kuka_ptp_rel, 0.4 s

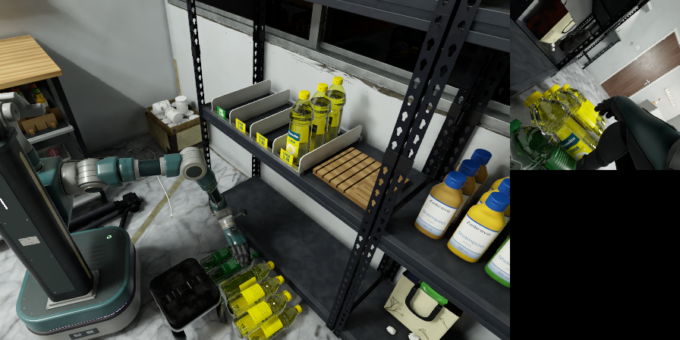R joints 31 91 -117 76 -95 66 -32, -99 -648 191, -49 7 -87, -82 -37 43, 92, tips 15 -7 124, 21 100 126, 4 100 126, -13 101 122, -28 99 105. Torso joints 138. Base. Camera -889 -469 1360, 74 -22 -64, -27 -96 1

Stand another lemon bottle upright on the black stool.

PTP_REL {A1 -5.18, A2 -6.78, A3 -3.34, A4 -7.78, A5 8.36, A6 -6.45, A7 0.18}
GRIP(91.8)
